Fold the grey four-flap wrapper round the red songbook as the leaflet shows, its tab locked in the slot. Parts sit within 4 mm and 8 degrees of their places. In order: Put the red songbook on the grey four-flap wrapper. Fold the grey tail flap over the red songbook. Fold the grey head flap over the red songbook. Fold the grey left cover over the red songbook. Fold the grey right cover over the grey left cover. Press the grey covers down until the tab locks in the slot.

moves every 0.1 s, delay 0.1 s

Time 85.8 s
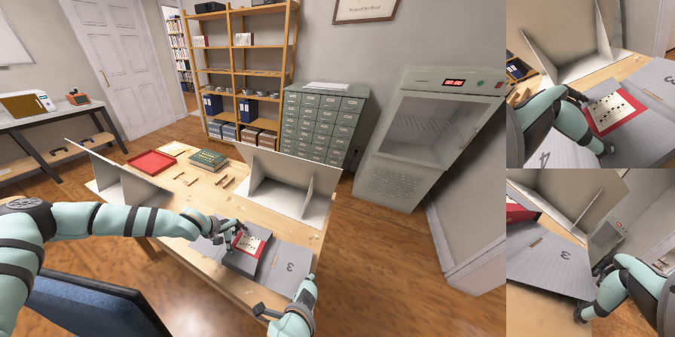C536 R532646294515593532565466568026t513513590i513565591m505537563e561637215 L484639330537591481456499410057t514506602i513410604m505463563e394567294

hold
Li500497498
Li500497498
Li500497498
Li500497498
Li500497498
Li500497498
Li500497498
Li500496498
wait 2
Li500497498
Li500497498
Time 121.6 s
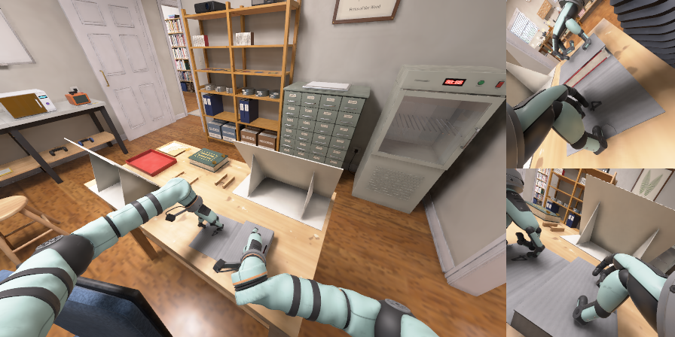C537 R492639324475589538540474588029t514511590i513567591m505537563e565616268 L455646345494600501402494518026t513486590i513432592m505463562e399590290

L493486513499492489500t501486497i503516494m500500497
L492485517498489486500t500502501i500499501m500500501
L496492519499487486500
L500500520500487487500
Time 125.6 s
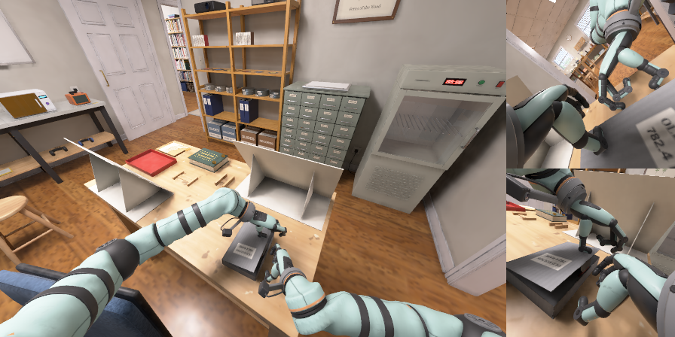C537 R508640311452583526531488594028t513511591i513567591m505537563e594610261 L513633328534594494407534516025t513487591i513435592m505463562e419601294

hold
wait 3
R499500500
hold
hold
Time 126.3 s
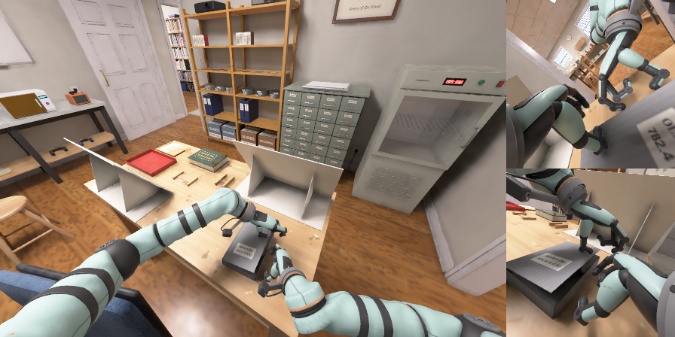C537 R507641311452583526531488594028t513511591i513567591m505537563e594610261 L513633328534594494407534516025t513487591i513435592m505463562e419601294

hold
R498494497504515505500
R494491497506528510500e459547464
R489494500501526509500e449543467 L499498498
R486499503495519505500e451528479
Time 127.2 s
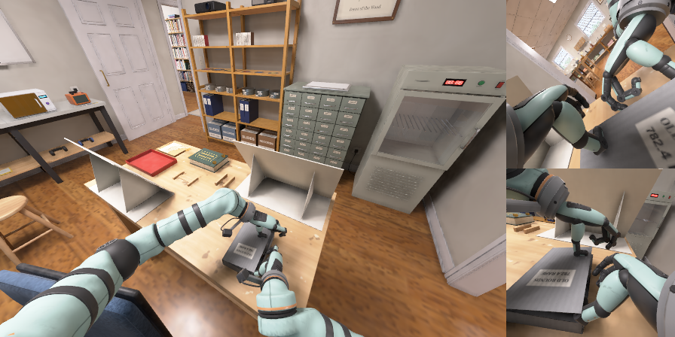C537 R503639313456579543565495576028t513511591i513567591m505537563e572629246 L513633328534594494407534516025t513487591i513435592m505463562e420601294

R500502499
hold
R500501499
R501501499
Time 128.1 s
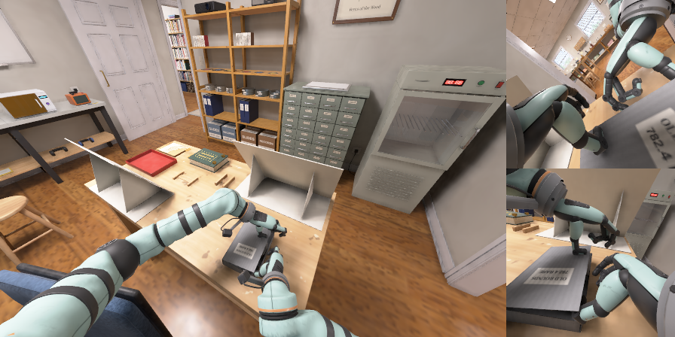C537 R503640312456578543565495576028t515511591i513567591m505537563e572629246 L513633328534594494407534516025t513487591i513435592m505463562e420601294

R500497499
R500496499
R501496499501499500500t497500499
R507495497505494498500t500500499
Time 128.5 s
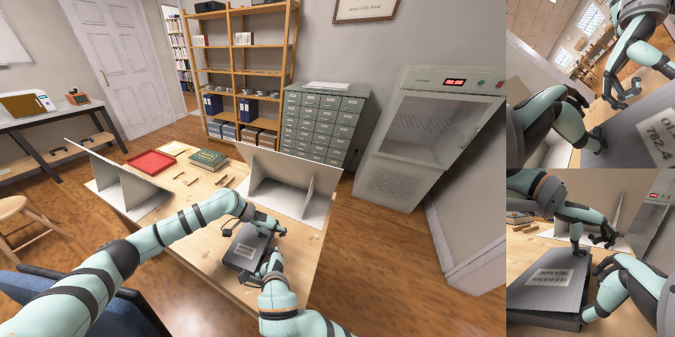C537 R503639312456579543565495576028t511511591i513567591m505537563e572629246 L513633328534594494407534516025t513487591i513435592m505463562e420601294

R512496494508487496500t502500500
R510501497502478493500e546473521
R507506501495473491500t502500500e543464531
R504504502495481493500t501500500
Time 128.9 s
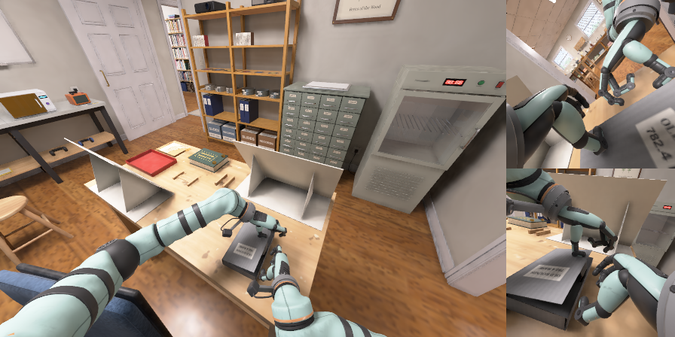C537 R506639311453579539548486587028t512512590i513567591m505537563e585623250 L513633328534594494407534516025t513487591i513435592m505463562e419601294

R502500500498491497500
R500498499
hold
hold
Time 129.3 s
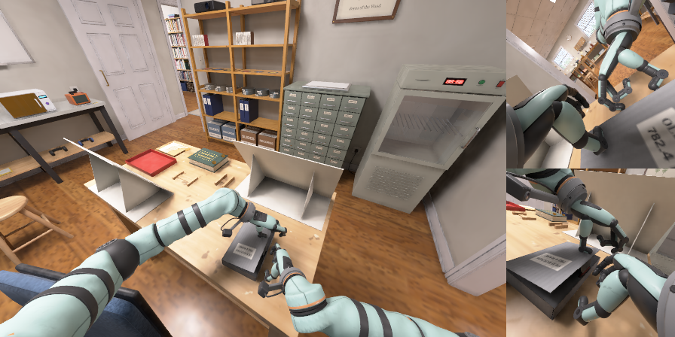C537 R507640311452584527530487594028t513512590i513567591m505537563e592616255 L513633328534594494407534516025t513487591i513435592m505463562e419601293

hold
R497495498503515506500
R494491497506529510500
R490494499501527508500e452530478
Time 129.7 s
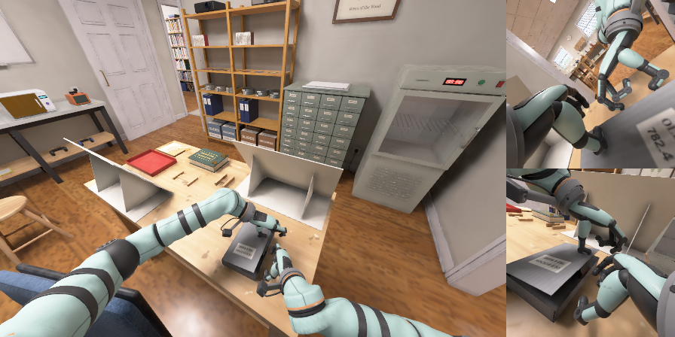C537 R507640311451581532539487591028t513512590i513567591m505537563e589619252 L513633328534594494407534516025t513487591i513435592m505463562e419601293

R487499502495518506500e457517491
R491501503495509503500
R497502501
R501502499
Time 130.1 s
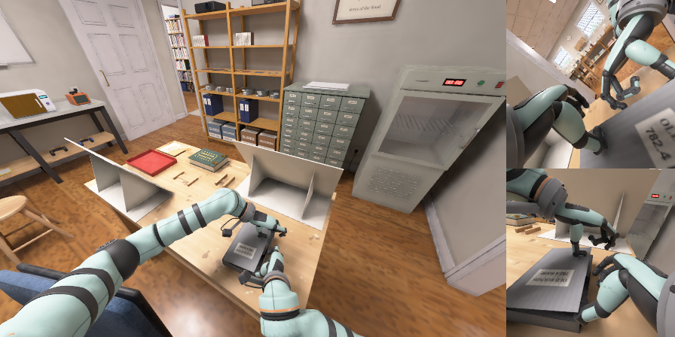C537 R503639312455578543564495577028t513512590i513567591m505537563e573629246 L513633328534594494407534516025t513487591i513435592m505463562e420601294

R501502498
hold
R500501499
hold
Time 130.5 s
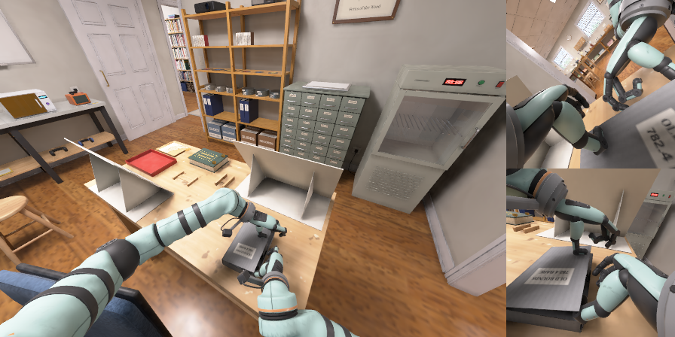C537 R503640312455578543564495576028t514512590i513567591m505537563e572629246 L513633328534594494407534516025t513487591i513435592m505463562e419601294

Rt498499500
Rt497499500
R501500499
hold
Rt497499500
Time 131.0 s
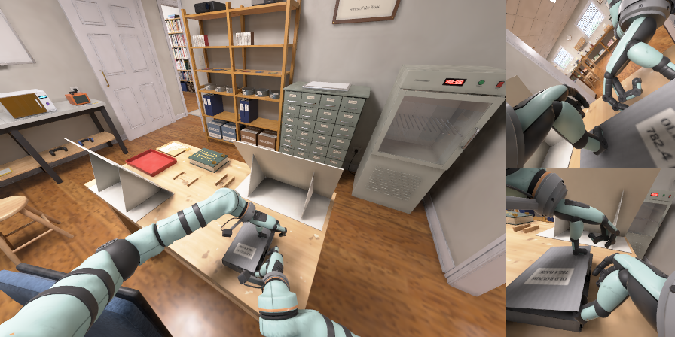C537 R503640312455578543564495576028t514512590i513567591m505537563e572629246 L513633328534594494407534516025t513487591i513435592m505463562e420601294

R500499499
R500497499t496499500
R500496499
R501496499501499500500
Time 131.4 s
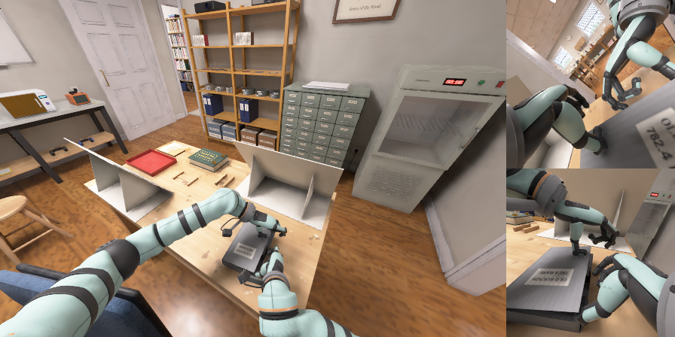C537 R503639312455578543564495576028t512511590i513567591m505537563e572629246 L513633328534594494407534516025t513487591i513435592m505463562e420601294

R506495497505494498500t501500500
R512496494508488495500t502500500e537485510
R511501497502478493500e546473521
R507506501496472491500e544464528
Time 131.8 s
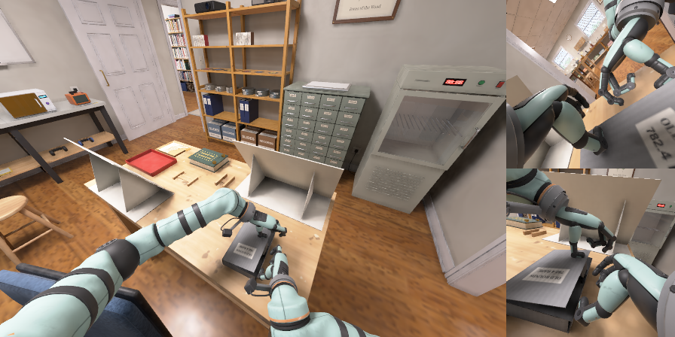C537 R506639311453578542553487584029t512511590i513567591m505537563e580626248 L513633328534594494407534516025t513487591i513435592m505463562e420601294

R504504502496481493500e527473521
R502500500497492497500
R500498499
hold
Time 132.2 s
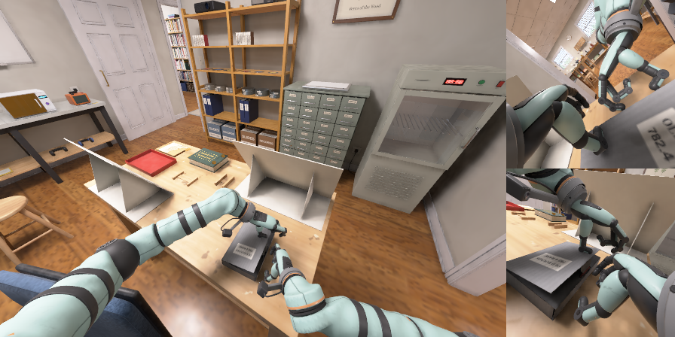C537 R507641311452584527531487594029t512511590i513567591m505537563e592616255 L513633328534594494407534516025t513487591i513435592m505463562e419601293

hold
hold
L500501499
L500504499
L500505499
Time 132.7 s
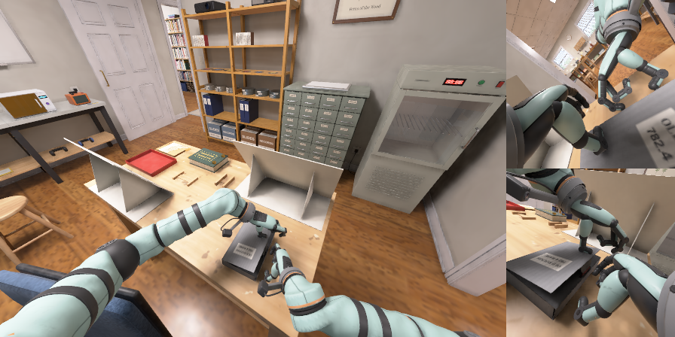C537 R507641311452584527531488594029t512511590i513567591m505537563e592616256 L513633328534594494407534516025t513487591i513435592m505463562e419601293

L500505499
L500506499
L500506499
L500505499
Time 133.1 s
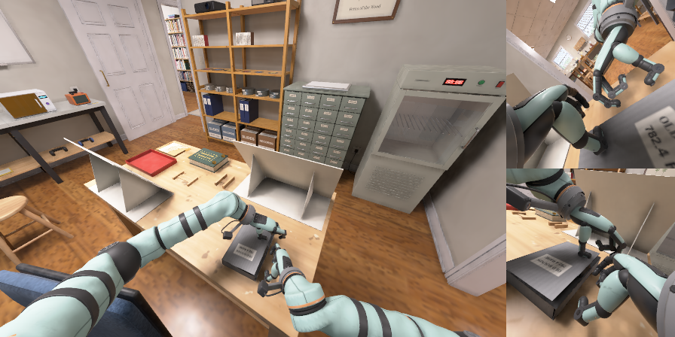C537 R507641311452584527531488594029t512511590i513567591m505537563e592616256 L513636328534594494407534516025t513487591i513435592m505463562e420603293

L500504499
hold
hold
hold
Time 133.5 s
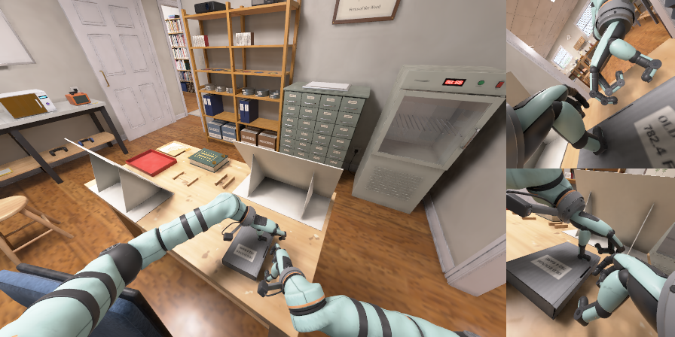C537 R507641311452584527531488594029t512511590i513567591m505537563e592616256 L513638328533594494407534516025t513487590i513435592m505463562e421603293

R505495497 L499494499
R510490495t500498501i499502500 L498486499t500503500i500498500
R512485494 L497478498
R511481493i499503501 L495476496i500497500
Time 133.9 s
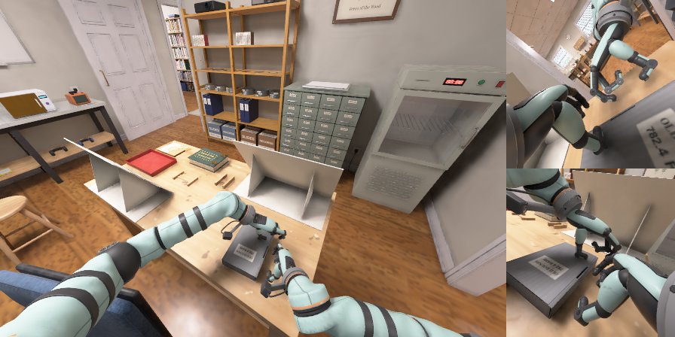C537 R510639310452584527531488594029t512511591i513568591m505537563e594615255 L513635328533594494407534516026t513487591i513435592m505463562e420602293

R508478494t501496503i500504503e509492502 L494479495t499503501i499496500e490488504
R507477496 L493482496i499497500
R506477497t500496504i500504505 L492483496t500504503i499496503
R506478496i500502502 L492483496i500497503
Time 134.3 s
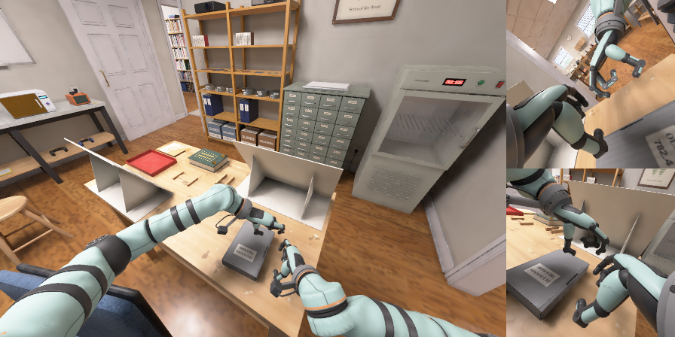C537 R514630308452583527531488594035t513507593i513572594m505537563e598612255 L510627327534594495407534516031t512491591i513431592m505463562e415597294

R506478496t500495505i500504505 L492484496t500505505i500495505
R506478496t500497503i500502503e505492506 L492484496t500502502i500498502
R506477496t500495506i500505506 L492483495t500505505i500495505
R505478497t500499502i500501502 L492483496t500502503i500498503
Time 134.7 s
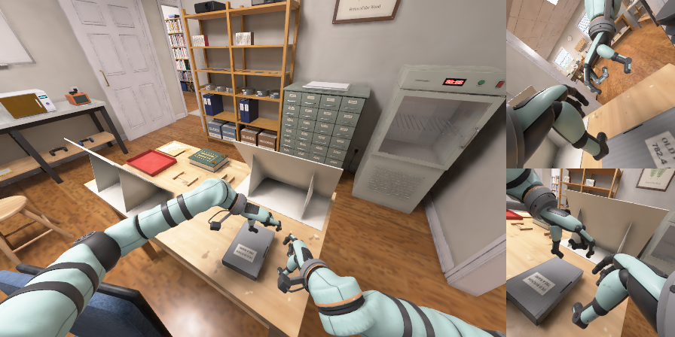C537 R517621307452584526531488594042t513502598i512577599m505537563e600610256 L507620325534594494407534516038t513495595i512426596m505463562e411594294

R504484497t500496505i500506505 L492484496t500506506i500495506
R503489498t502490503i501506503 L493485496t500501502i500499502
R502493499t501490502i500506502 L495488497t500505505i500494505
Ri500505499 L497491497t501510503i501494503
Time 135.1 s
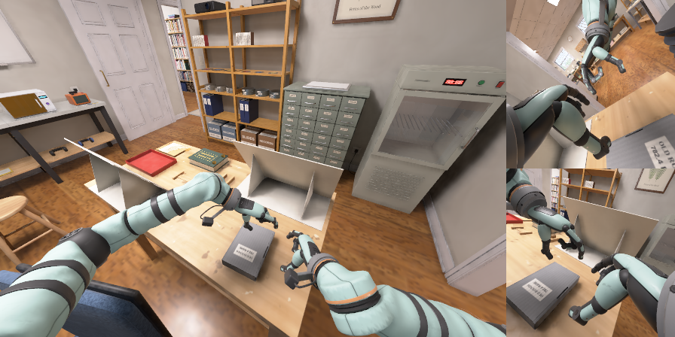C537 R519614306452584526531488594051t513497603i512584604m505537563e600608258 L503613324534594494407534516046t513500601i512421602m505463562e407590294

R500499499t499497499i500504499 L498495498t502510502i501494502
Lt501506500i501495499
Lt499503499i500496499
hold
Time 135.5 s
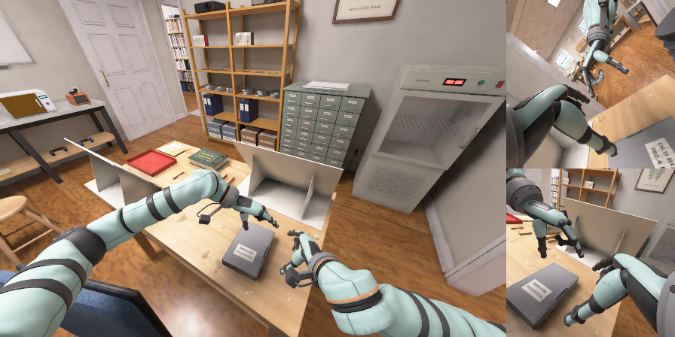C537 R519613306452584527531488594061t513490603i513589604m505537563e600608258 L502611323534594494407534516059t514509603i513413604m505463562e406589294

Lt499501500i500499500
hold
hold
hold
hold
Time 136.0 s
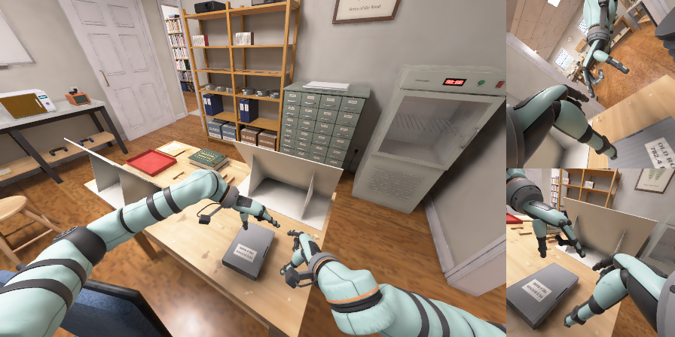C537 R519613306452584527531488594061t513490603i513589604m505537563e600608258 L502611323534594494407534516061t513511603i513411604m505463562e406589294

hold
hold
hold
hold
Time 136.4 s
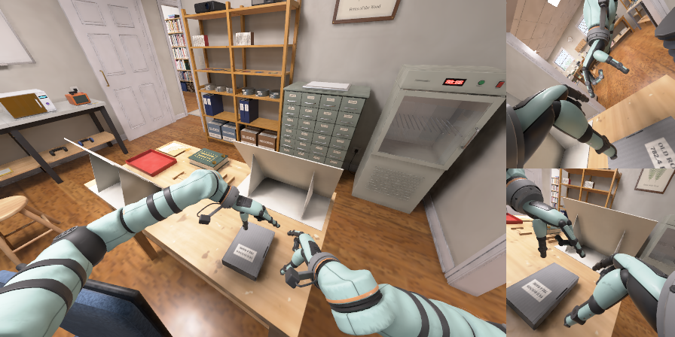C537 R519613306452584527531488594061t513490603i513589604m505537563e600608258 L502611323534594494407534516061t513511603i513411604m505463562e406589294

hold
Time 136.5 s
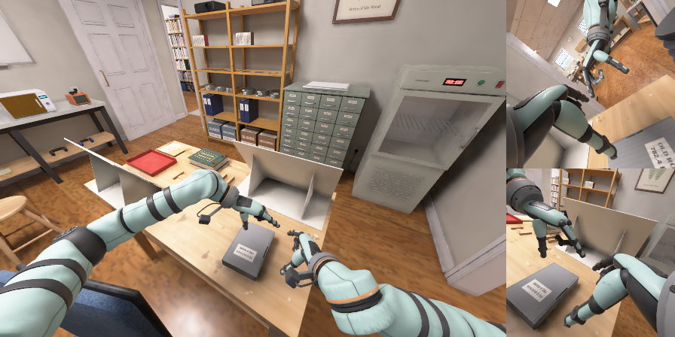C537 R519613306452584527531488594061t513490603i513589604m505537563e600608258 L502611323534594494407534516061t513511603i513411604m505463562e406589294

hold
hold
hold
hold
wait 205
done
